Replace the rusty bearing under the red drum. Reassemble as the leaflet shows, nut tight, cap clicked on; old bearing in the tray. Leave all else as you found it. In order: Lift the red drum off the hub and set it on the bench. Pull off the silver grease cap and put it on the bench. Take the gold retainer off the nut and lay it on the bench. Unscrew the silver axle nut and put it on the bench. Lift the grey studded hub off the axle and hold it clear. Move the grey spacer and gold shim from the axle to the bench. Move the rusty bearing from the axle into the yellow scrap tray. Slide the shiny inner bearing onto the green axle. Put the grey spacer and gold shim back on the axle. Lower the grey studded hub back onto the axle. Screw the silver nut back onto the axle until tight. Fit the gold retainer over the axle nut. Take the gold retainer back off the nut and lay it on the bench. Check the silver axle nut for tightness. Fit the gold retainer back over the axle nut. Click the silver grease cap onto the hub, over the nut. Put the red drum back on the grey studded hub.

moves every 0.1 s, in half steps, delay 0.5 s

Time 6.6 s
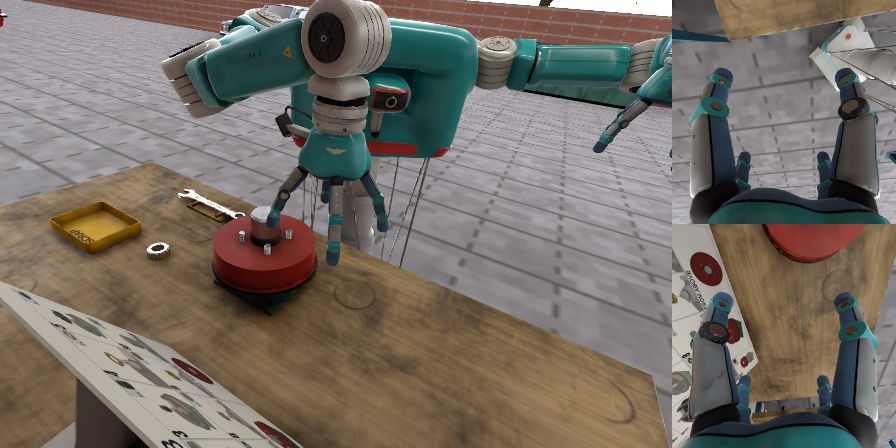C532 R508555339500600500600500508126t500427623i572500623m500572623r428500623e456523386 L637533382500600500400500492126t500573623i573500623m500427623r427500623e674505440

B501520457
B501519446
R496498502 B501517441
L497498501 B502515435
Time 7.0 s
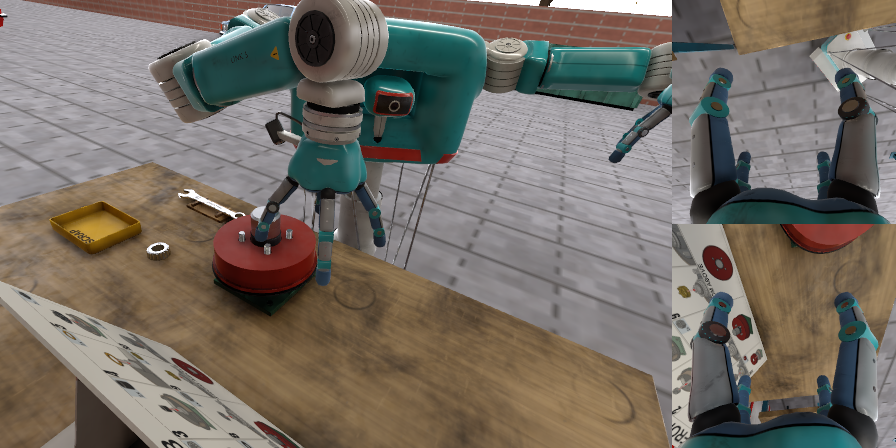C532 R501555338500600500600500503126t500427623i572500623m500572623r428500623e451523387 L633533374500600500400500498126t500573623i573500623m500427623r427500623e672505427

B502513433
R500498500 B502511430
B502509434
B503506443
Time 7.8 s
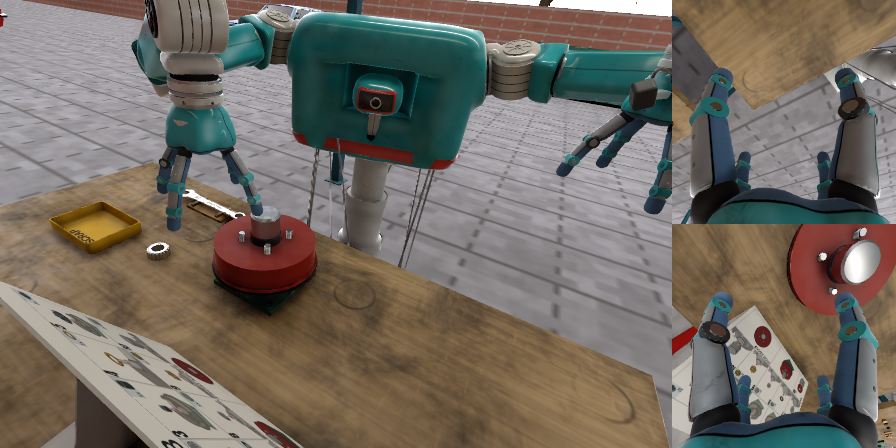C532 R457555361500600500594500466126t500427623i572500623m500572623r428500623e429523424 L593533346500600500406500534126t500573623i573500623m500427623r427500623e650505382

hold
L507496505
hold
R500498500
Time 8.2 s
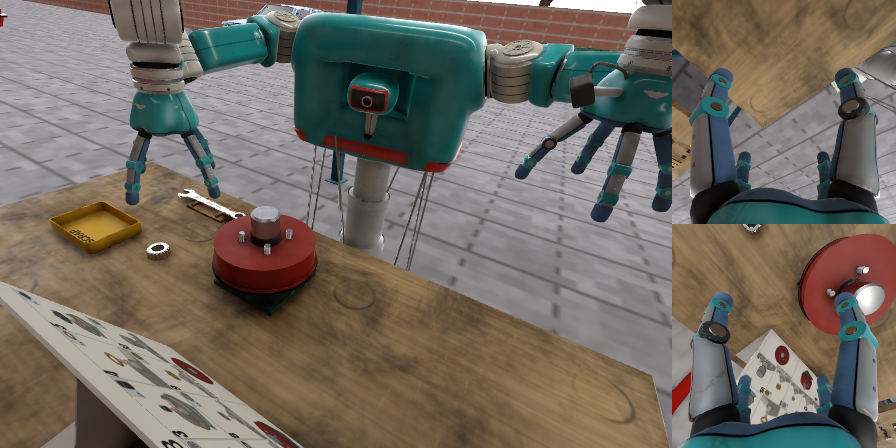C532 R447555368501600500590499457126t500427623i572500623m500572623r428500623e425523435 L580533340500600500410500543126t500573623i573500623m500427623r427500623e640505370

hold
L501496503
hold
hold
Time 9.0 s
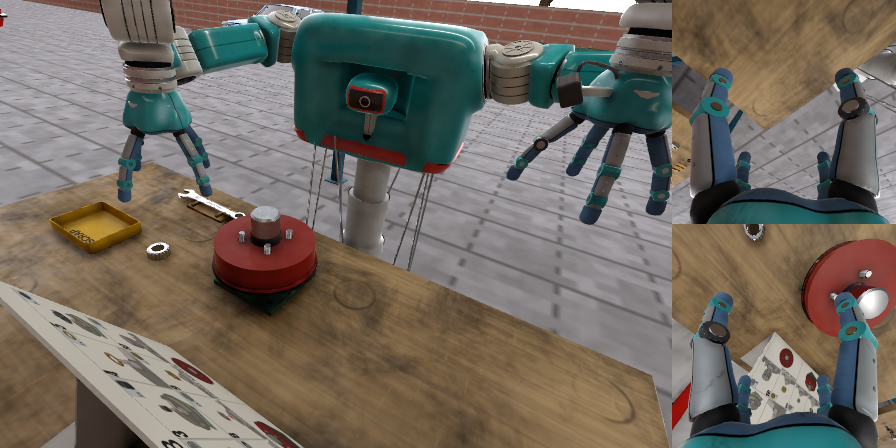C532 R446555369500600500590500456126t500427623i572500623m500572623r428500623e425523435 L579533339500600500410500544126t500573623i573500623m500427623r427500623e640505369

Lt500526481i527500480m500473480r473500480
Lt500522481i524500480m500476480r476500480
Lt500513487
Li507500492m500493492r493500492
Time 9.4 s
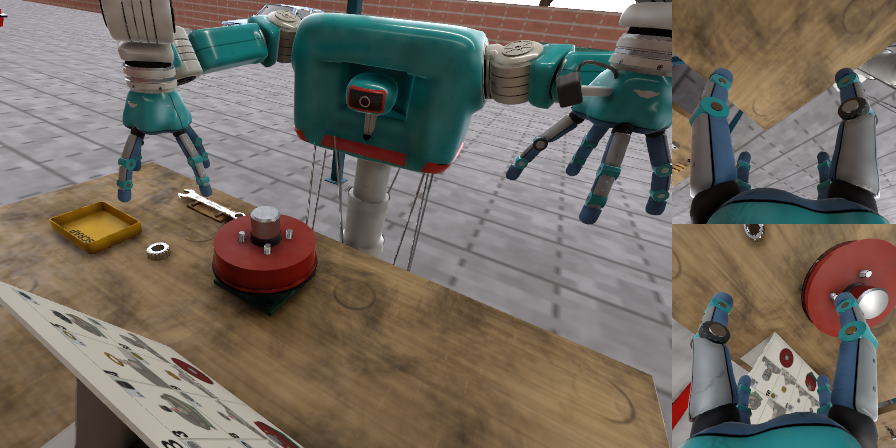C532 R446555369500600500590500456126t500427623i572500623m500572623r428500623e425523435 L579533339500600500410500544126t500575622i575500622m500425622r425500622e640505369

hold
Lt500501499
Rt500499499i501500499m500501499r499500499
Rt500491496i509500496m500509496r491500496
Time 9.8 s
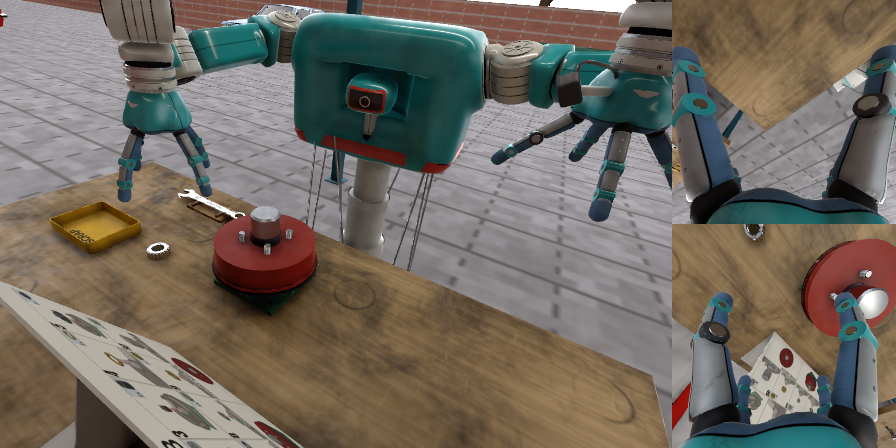C532 R446555369500600500590500456126t500427623i572500623m500572623r428500623e425523435 L579533339500600500410500544126t500602602i602500602m500398602r398500602e640505369

Rt500480488i521500488m500521488r479500488
Rt500473481i528500480m500528480r472500480
Rt500477481i524500480m500524480r476500480
hold
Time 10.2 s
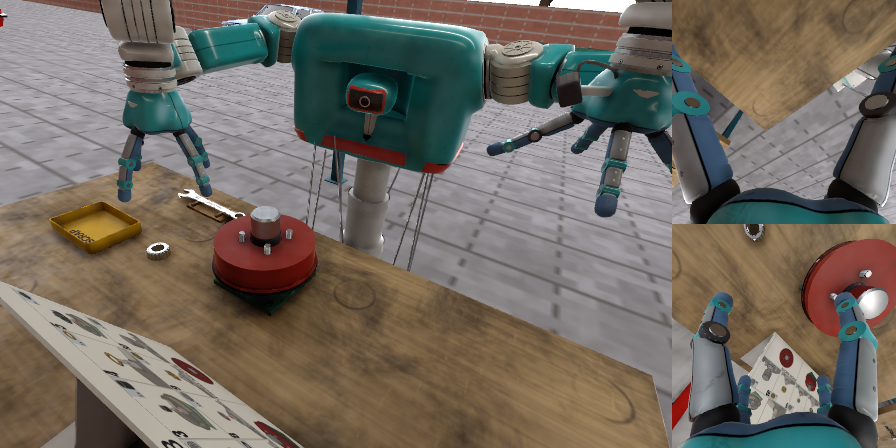C532 R446555369500600500590500456126t500427623i573500623m500573623r427500623e425523435 L579533339500600500410500544126t500604600i604500601m500396601r396500601e640505369

hold
hold
hold
R502496508498514496500e489498509 L484500509502506504500e497494501
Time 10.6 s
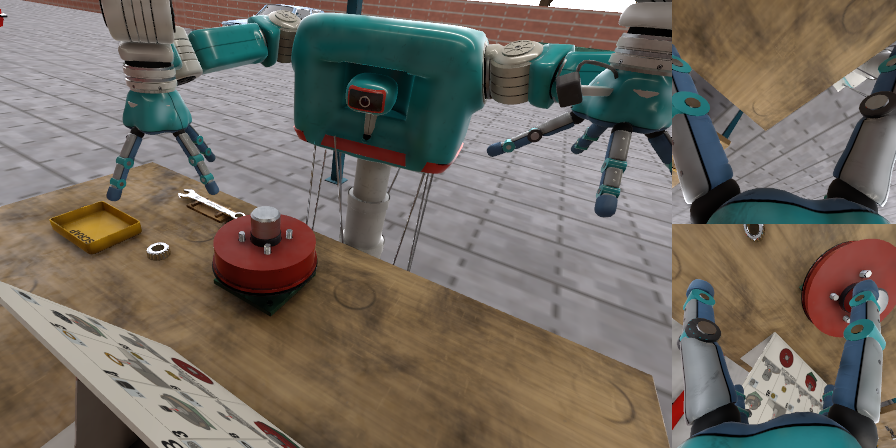C532 R446555369500600500590500456126t500404608i595500610m500595610r405500610e425523435 L579533339500600500410500544126t500604600i604500601m500396601r396500601e640505369

R504494515494530491500e474494521 L467504516506512512500e494490498
R505492525493550483500e455488537 L440508527511520520500e490490493
R507490536493568475500e446492550 L417514535513528526500e477504484
R507490539494576469500e448512557 L407516540513532531500
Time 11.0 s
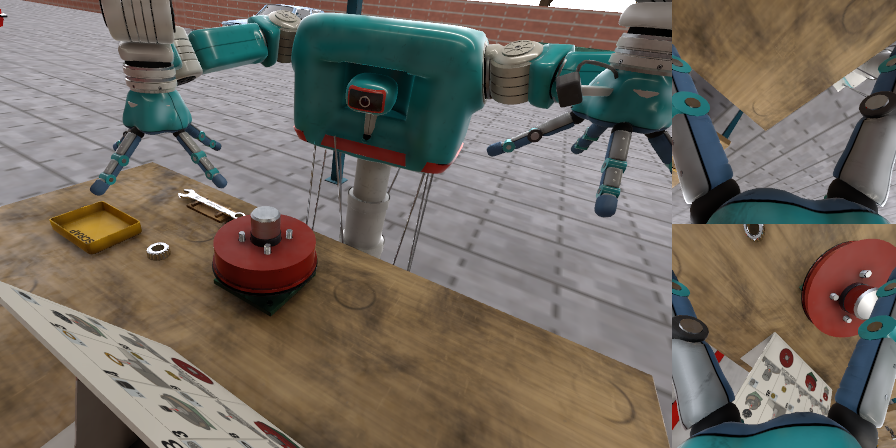C532 R446555369500600500590500456126t500395599i603500601m500603601r397500601e425523435 L579533339500600500410500544126t500604600i604500601m500396601r396500601e640505369

R507490539498578464500e456524552 L405518542512532532500
R510490538503578463500e464532553 L407518540510530534500
R510490538506578463500 L405518539508530535500
R510490538509576460500 L404516540507530536500
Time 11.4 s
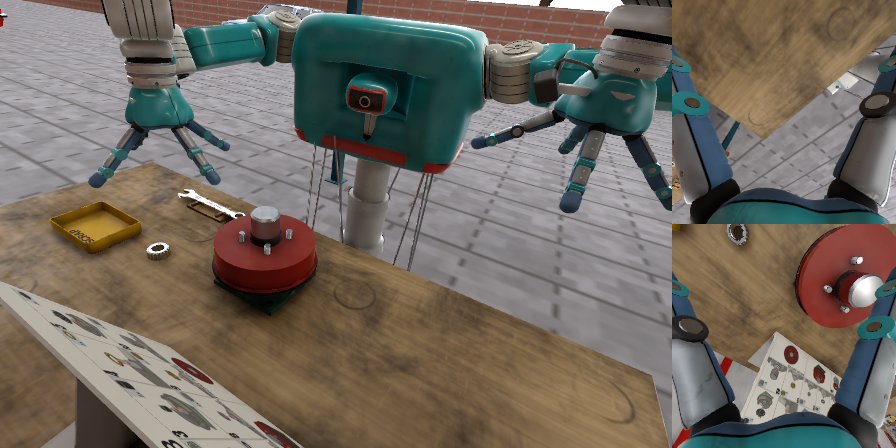C532 R447554373511599493568487428126t500395599i603500602m500603602r397500602e417521442 L567535344487599508419485556126t500604600i604500601m500396601r396500601e637504367

R509490540512574458500 L405518542505530538500
R510490538516570455500 L407518540504528539500
R510490538520570453500e487546554 L407518540501526540500
R508490537523568453500 L407522540502524543500
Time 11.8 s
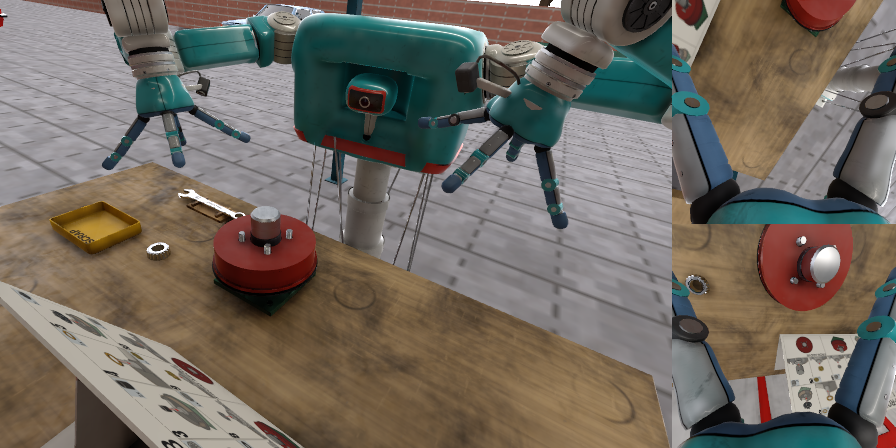C532 R450552381529594482512477403126t500395599i603500602m500603602r397500602e409527454 L546539353467592520440463571126t500605600i604500601m500396601r396500601e629512362

R508492537525564449500 L407528540504522547500
R511494537526560445500 L415542538510518556500
R512502535527554441500 L424556535519512564500
R514518529520544433500 L442572531527506570500
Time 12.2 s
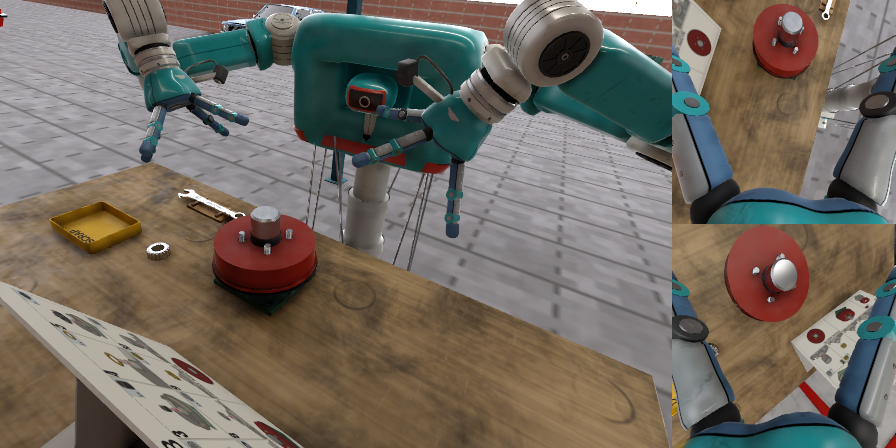C532 R452550388544585472462490408126t500395599i603500602m500603602r397500602e404536466 L527543360451581531466449579126t500605599i604500600m500396600r396500600e619524360

R518538520507532427500 L458578525533502569500
R522560510490518423500 L474564516528498554500
R522572500476508425500 L486542510519498535500
R518564495474504443500 L495520504509500518500
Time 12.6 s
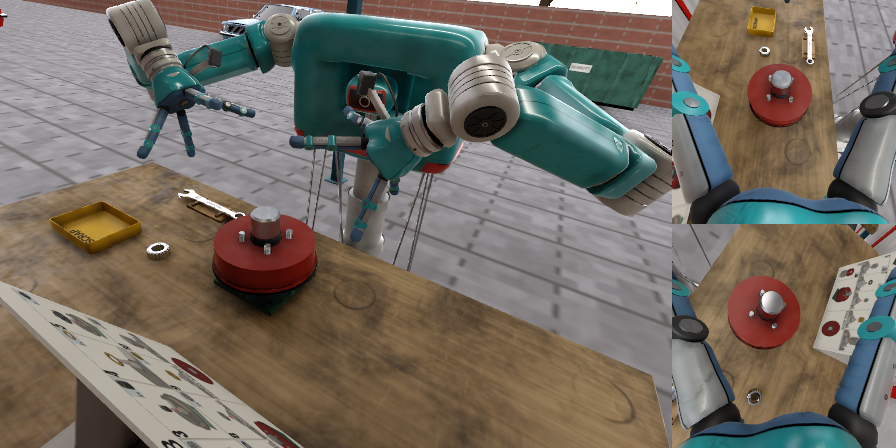C532 R454549396560571462428528437126t500395599i603500601m500603601r397500601e402545480 L507551369430556545500438579126t500605599i604500600m500396600r396500600e610546364

R516544494479502464500
R509520497490502483500
R504506501496500495500 L501496503
hold
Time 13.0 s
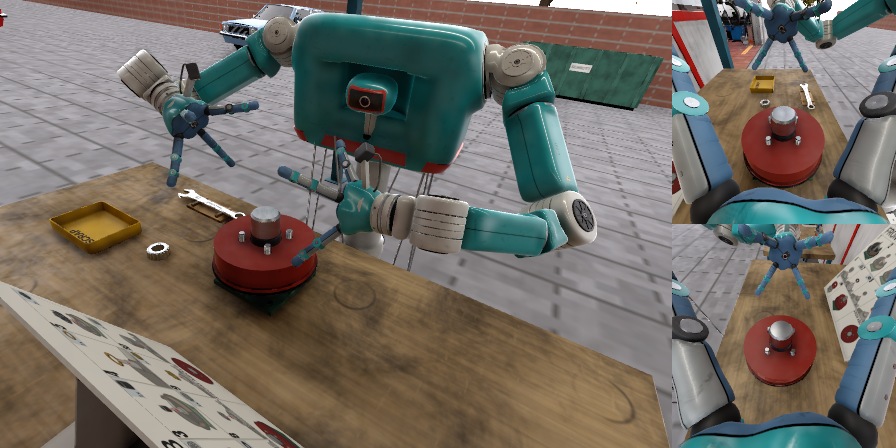C532 R458560398582524449448568449126t500395599i603500601m500603601r397500601e415569495 L498565373415508553532429563126t500605599i604500600m500396600r396500600e606571380

hold
hold
hold
hold
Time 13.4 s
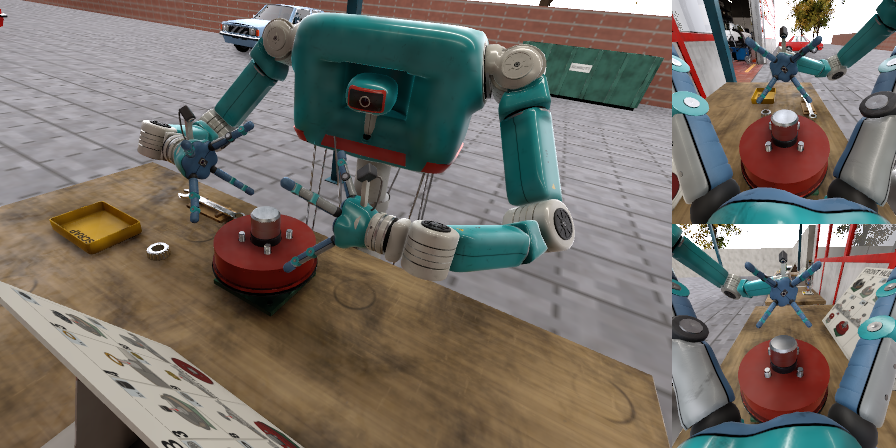C532 R460566397584505446459571442126t500395599i603500601m500603601r397500601e425578496 L498566373415505553535430562126t500605599i604500600m500396600r396500600e605572382

R501496503 L501496503
R501494503 L501494503
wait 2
L502498501
R502500501 L501500503
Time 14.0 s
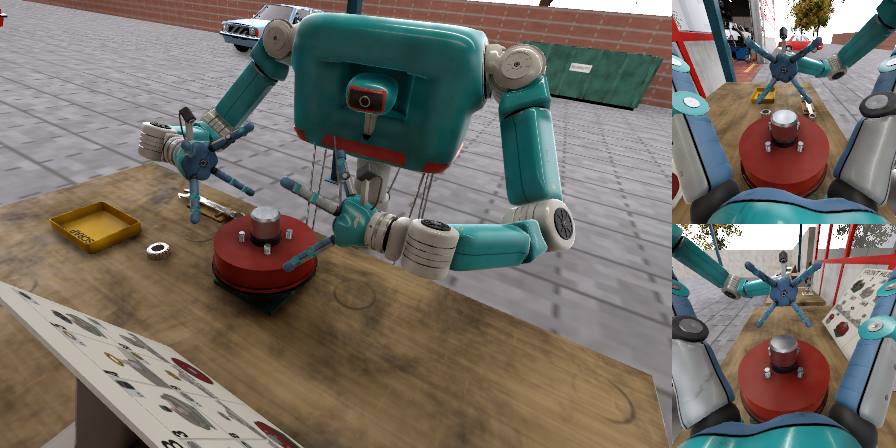C532 R460566397584505447459571442126t500395599i604500601m500603601r397500601e425578496 L498566374415505553534430562126t500605599i604500600m500396600r396500600e605572382

R506516499 L497516505
R508538496 L490538508
R513564492502500501500 L482564512
R521576488 L474576516
R535554481 L464554524
R544520475 L458520529
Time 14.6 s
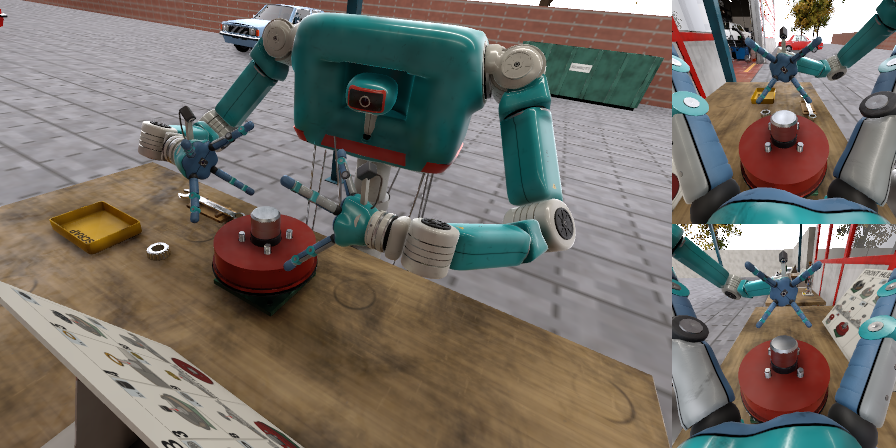C532 R461566397584505447459571442126t500395599i604500601m500604601r396500601e425578496 L498566374415505553534430562126t500605599i604500600m500396600r396500600e605573382

R540502477 L460500526
R531498483 L470498523
R527496485m500501499 L474496521
hold
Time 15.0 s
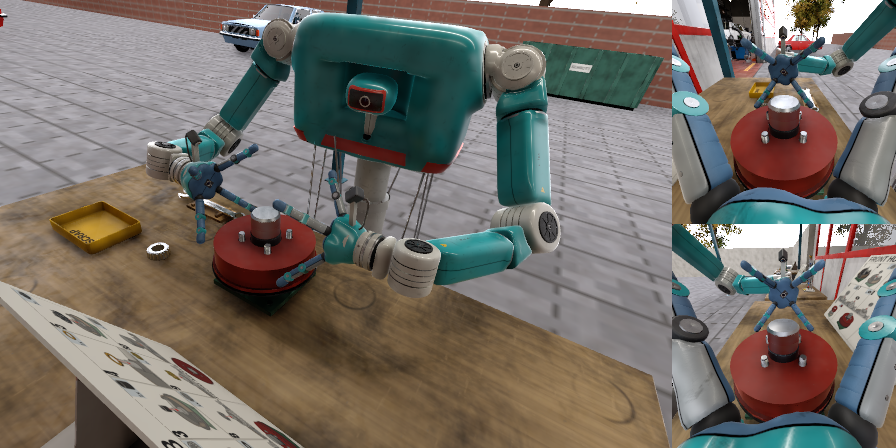C532 R464580395584505447459571443126t500395599i604500601m500604601r396500601e431582494 L493580376415505553535429562126t500605599i604500600m500396600r396500600e599577387

hold
Rm500501498
R521492490r499500499 L480492518m500499498
R526482491 L481482521
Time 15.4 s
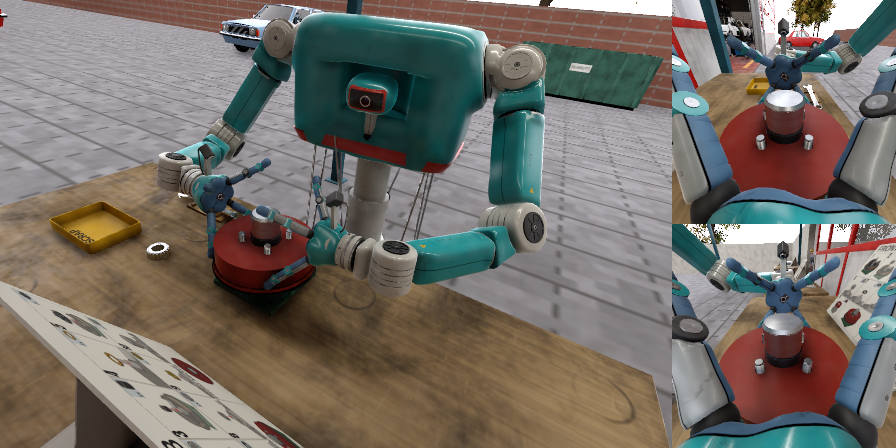C532 R469582392584510447456571444126t500395599i604500601m500605599r395500599e431582492 L488582379416510553531429564126t500605599i604500600m500395599r395500599e596576386

R529468493m500501499 L478468524
R529446493 L480446525508500513500
R529422493 L481420524
R529402493 L481400524
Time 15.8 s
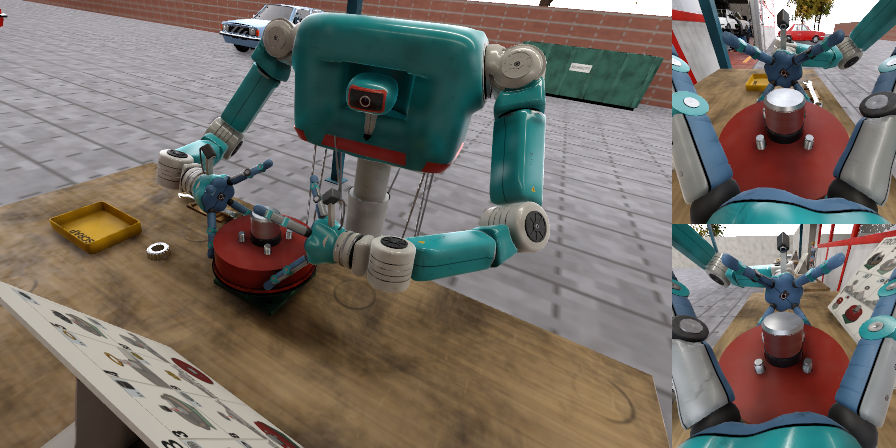C532 R470582391584512447456571445126t500395599i604500601m500605599r395500599e431582492 L488582379416511553531430564126t500605599i604500600m500395599r395500599e596576385

R527388492 L481388524
R534378490 L485378521
R546380490489502488500 L498378520505502513500
R580400487489504488500 L529398515507506515500
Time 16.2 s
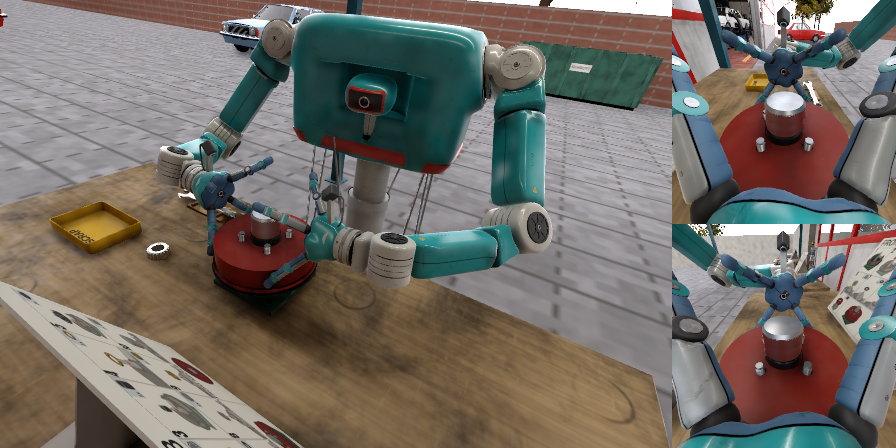C532 R470575391584512447455571445126t500395599i604500601m500605599r395500599e428580492 L488576380416512553530429564126t500605599i604500600m500395598r395500599e598574383

R609428483491508489500m500502498 L559426509508508513500
R630456481492510487500 L580456504508510513500
R636470480489510488500m500502497 L587472504507510515500
R637478481489510488500e575540448 L587482504508510513500m500500499
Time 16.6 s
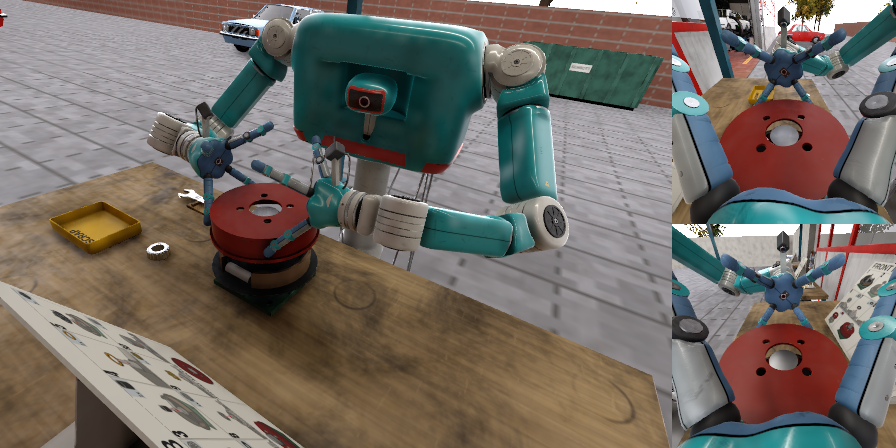C532 R471558391584512447455571445126t500395599i604500601m500605599r395500599e422574487 L489558379416512553530429564126t500605599i604500600m500395598r395500599e600566376

R637476481489510488500 L587484504510510514500m500500501
R637476481489510488500 L589484506510512514500
R637478481489510488500 L586484506508512513500
R633484480489510488500 L584490505508510513500m500499499
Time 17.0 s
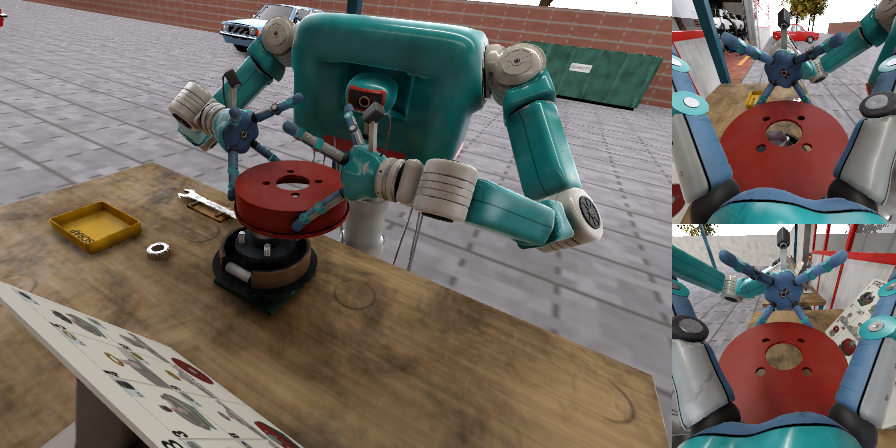C532 R489549388581513442452571448126t500395599i604500601m500605600r395500599e424574479 L506548376419512558534429562126t500605599i604500600m500395598r395500598e613563375

R630494481488510489500 L583502507510510514500
R616522483488508489500 L569528509510510514500r501500501
R593548485489506488500 L547556513511508512500m500499499
R562572487 L518578520m500499498
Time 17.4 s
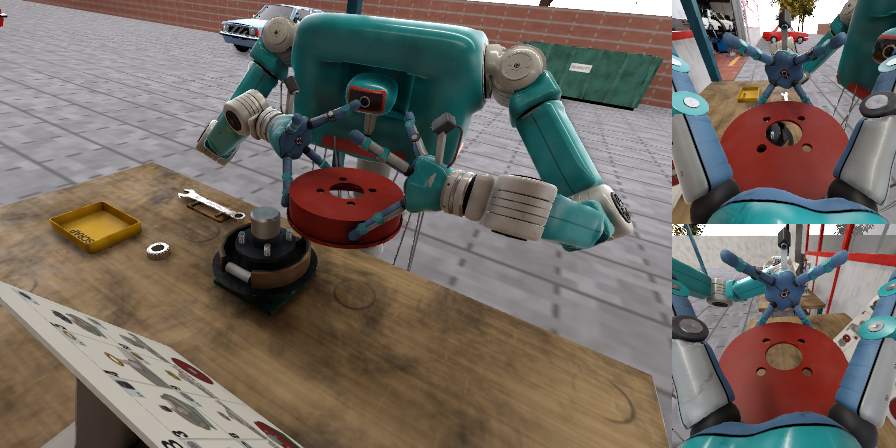C532 R512548385576513437448570452126t500395599i604500601m500605598r395500599e442581470 L528548371423512563538429560126t500605599i604500600m500396600r395500598e628561379

R539582493 L496590524e486546534
R526588494 L483596525e475548529
R522584493 L480594525508502513500e467548526
R520570492m500501499r499500498 L479582527r502500502
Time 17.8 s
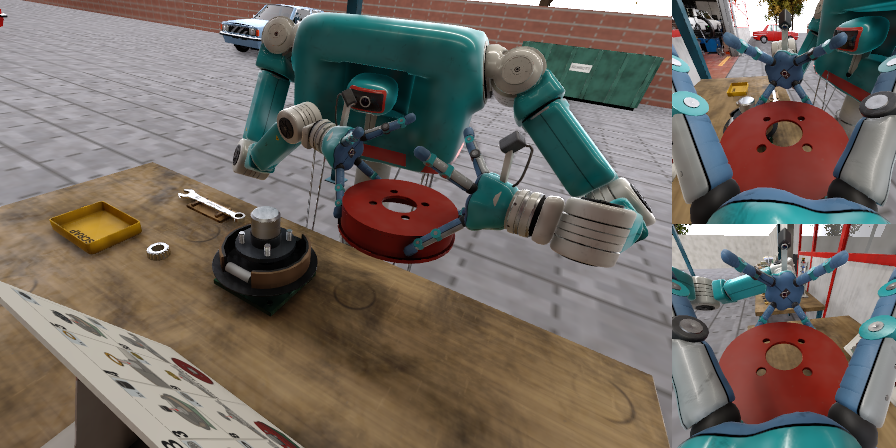C532 R533555382572513432445570455126t500395599i604500601m500605598r395500599e462588470 L549554368428512568542429557126t500605599i604500600m500395599r394500598e636562384

R520554492 L479568527
R520534492 L477548526
R520518492m500501498 L478532524r502500503
R521504490 L478520524
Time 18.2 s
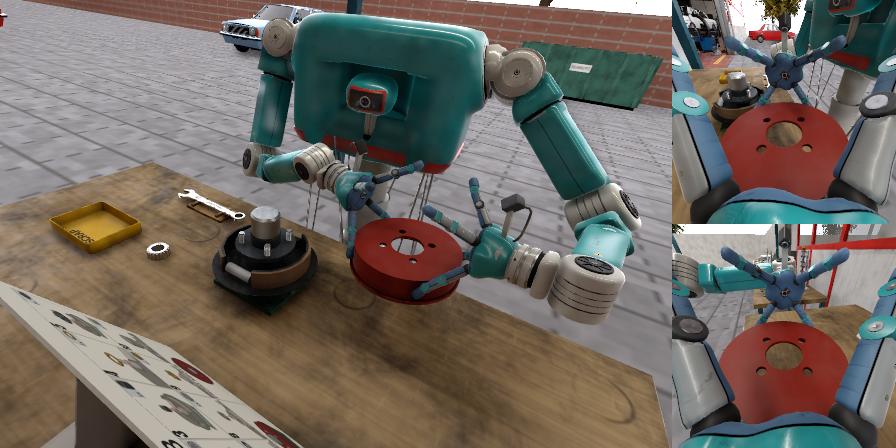C532 R537580382571512431445571455126t500395599i604500601m500605598r395500599e459590477 L552579367429512569543429556126t500605599i604500600m500395598r394500598e634568389

R521498490490500490500m500501498 L478512524m500501500
R520498489 L476502525
hold
L477498523512502511500
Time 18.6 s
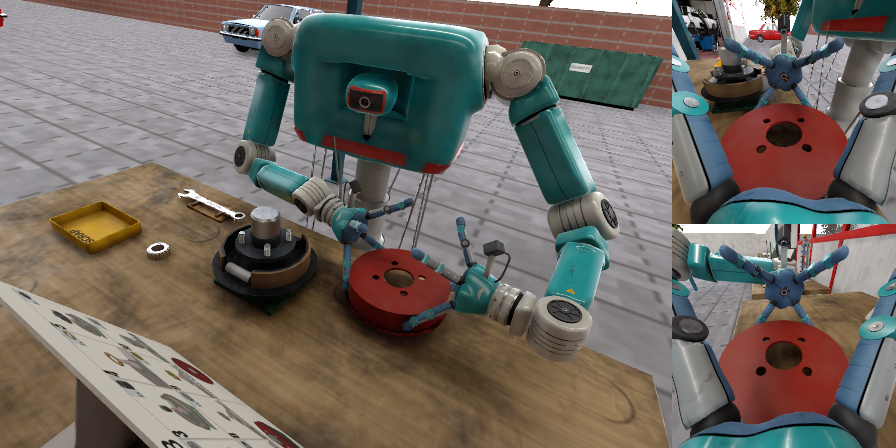C532 R537594382572512431445570455126t500395599i604500601m500605599r395500598e454589476 L552593367428511569543429556126t500605599i604500600m500394598r395500598e630572390

Rr500500499 L477498523
hold
hold
R506492502 L489496509
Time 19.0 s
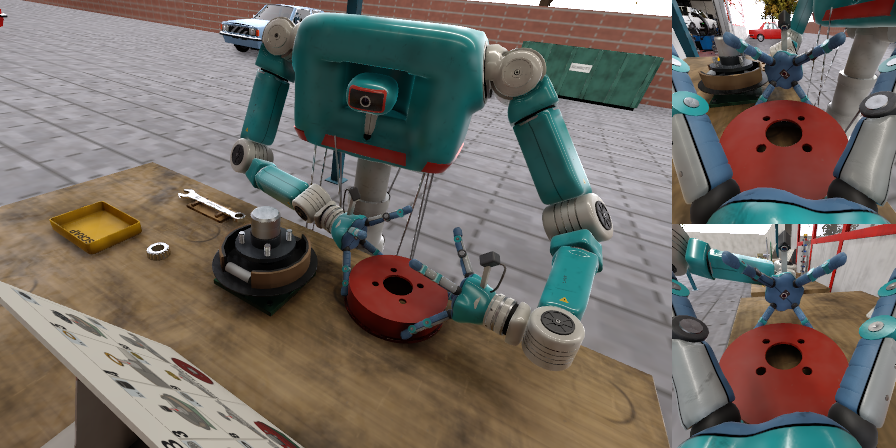C532 R537595382572512431445570454126t500395599i604500601m500605599r395500598e454588476 L553595368428513569543430557126t500605599i604500600m500395598r395500599e629572390

R493488514 L502494497512502511500m500501501
R477478530492500494500r500500499 L518482481508502506500r501500501
R465464539495500507500t500503503i497500504m500498503r502500503e471502541 L532464468501500498500t500498503i496500504m500503504
R476432532496496527500t500512510i488500510m500490509r509500509e492504529 L531430473493498483500t500488510i488500511m500509509
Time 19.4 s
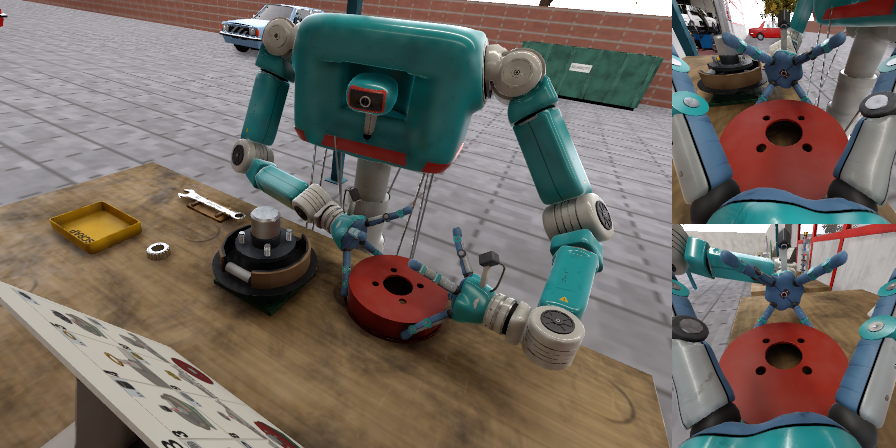C532 R537596382572512431445570455126t500395599i604500601m500605599r395500598e454589476 L553595368428513569542430557126t500605599i604500600m500395598r395500599e629572390

R485402514498494545500t500510508i489500509m500489509r510500508e508498488 L519402484484498470500i489500509m500509508r498500498
R481394506503492556500t500505502i493500505m500488509r511500508 L506390495477498460500t500489508i495500503m500510507
R472400502507488561500i500500499m500487509r511500507 L497394501471496453500t500491506m500510506
R458418500510484563500t500499497i503500497m500488509r512500508 L484414509465496449500t500493505i503500496m500510506
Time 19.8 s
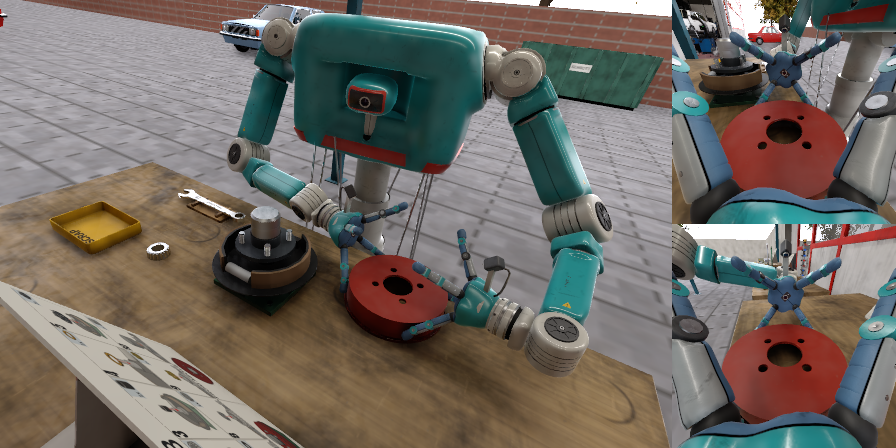C532 R534593386572509431446569453126t500395599i604500601m500604601r397500601e450589481 L555593364429510570544429555126t500605599i604500600m500397602r397500601e630570388

R445438498513482562500t500506504i515500485m500489507r512500508 L476438517460496448500t500494505i514500486m500510507
R430460495517480560500t500512509m500486508r512500508 L467464523458494449500t500490508m500512508
R420476493519478560500t500512508m500486505r512500506 L461482529457494450500t500489507m500512507
R414486491523474558500t500513508m500488503r512500504 L456494532457496450500t500487506i507500492m500513505
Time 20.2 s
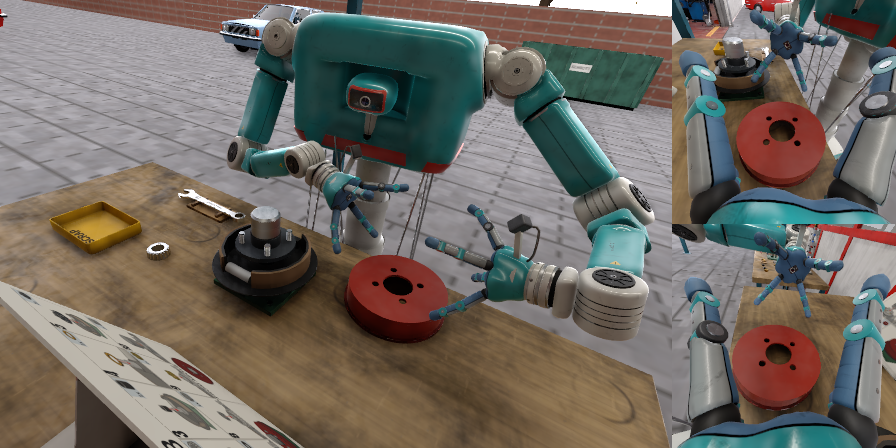C532 R529574390568534435428548450126t500408612i590500614m500591611r409500611e448584470 L558573361434537565525429566126t500592610i590500613m500408611r397500601e641554382

R410492489527474555500t500511506m500490501r512500502 L456498532457496450500t500489504m500512503
R410494489530472552500t500509504m500492501r513500501 L456498532457496450500t500492502
R412496490531470551500t500507501m500495500r505500500e476408464 L458496532457494453500t500492500m500505500e389458450
R412496490533468547500t500507500m500495500r504500500e476394468 L467496526465496466500t500497500m500504500e409452463
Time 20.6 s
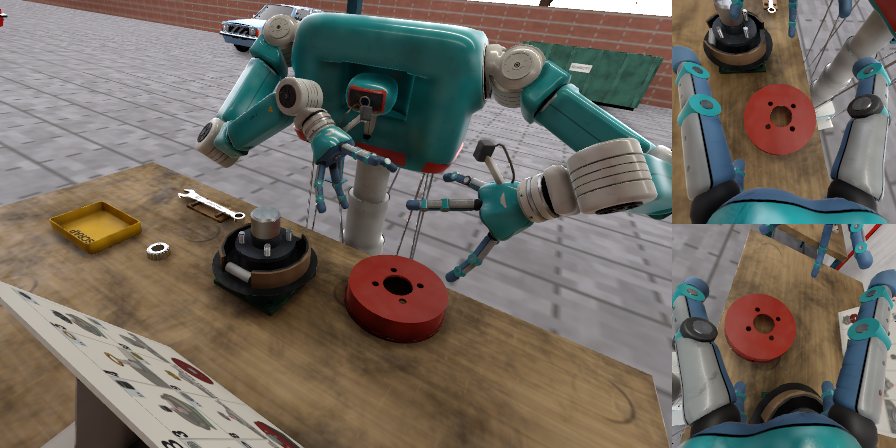C532 R514563389550572451421514441126t500418617i601500604m500574622r424500621e435563448 L552564366457580541495452587126t500579620i600500605m500422620r396500601e639538372

R416494491532470544500t500509500i502500498m500496500r503500500e479386474 L479498517477498477500t500497500e436454477
R437494493526478533500t500505501i498500502m500495501r506500501e489406480 L492498509489498488500m500501500r500500501e468474490
R459496496517486521500t500511503i489500511m500480501r521500501e499438487 Lt500494501i496500504m500512502r507500507
R480498498509492511500t500502500i494500506m500500499r501500500e498468496 Lt500499500i501500500m500501500r503500504
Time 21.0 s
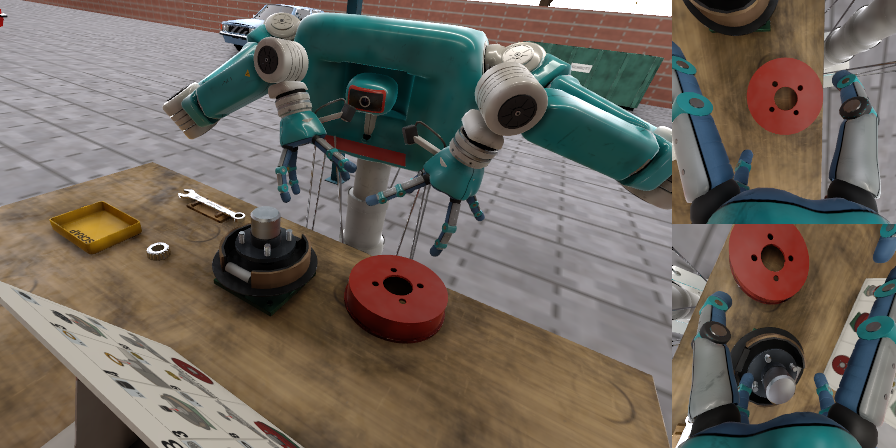C532 R496563388528593474431500428121t500429623i603500602m500563623r438500623e428543439 L544564371486598515481483597121t500568624i602500603m500434623r396500601e618530361

Rt500501499i488500508m500504499 Li493500506r510500508
R501496503500500500500t500499498i494500504m500509499 Li495500504m500495499r512500509
Ri495500502r495500499 Lr512500508
R502498501i492500505 Li500500499r511500508
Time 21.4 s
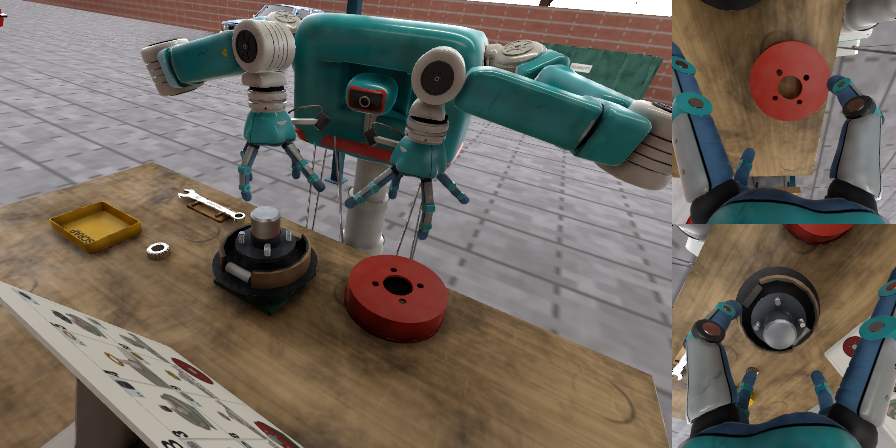C532 R479563386501600499447500415102t500439624i600500605m500554624r446500624e426523435 L540564373501600500478500598110t500563624i601500604m500439624r398500603e609523358

Ri491500506 Li502500497r510500506
Ri489500507 Li514500486r513500508
Ri487500507 Lr513500507
Rt500498500i487500505 Lr512500505
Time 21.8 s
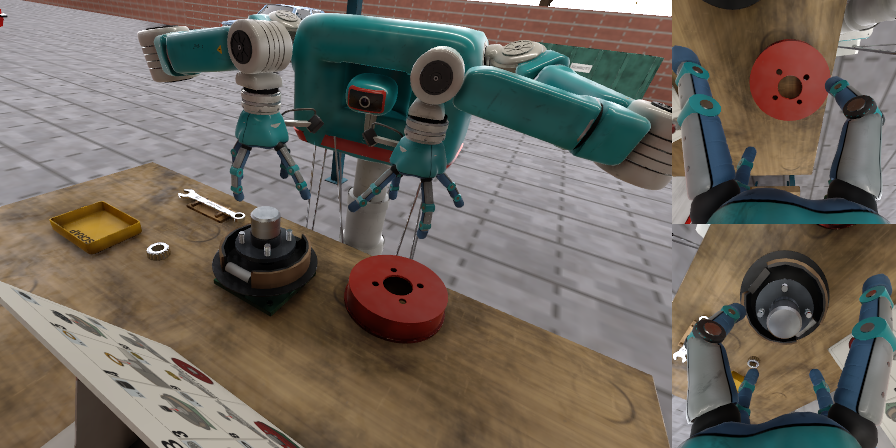C532 R478562386500600500449500414103t500441623i590500613m500557623r443500624e426521434 L540564373500600500478500598111t500563624i592500612m500438624r409500612e609524358

Rt500495500i488500503 Lr511500502
Ri489500501 Lr506500501
Rt500501500i491500502m500495500r505500500 Lr504500500
Rt500516501i478500504m500477500r523500500 Lt500496500i499500501m500505501r504500501
